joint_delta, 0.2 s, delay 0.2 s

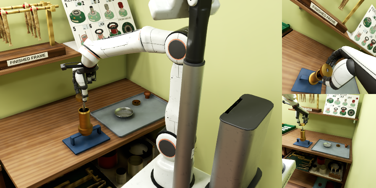R joints -3 -7 118 -41 45 36, 588 -23 270, 2 -1 -100, 89 -45 2, 52, tips 21 32 176, 34 105 178, 9 105 178, -15 61 79, -31 59 72. Torso joints 471. Base. Camera -371 759 923, 54 -69 -47, -78 -62 2

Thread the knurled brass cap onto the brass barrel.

R502509519492471528485t501518496i499490499m500491498r500500500l501500501
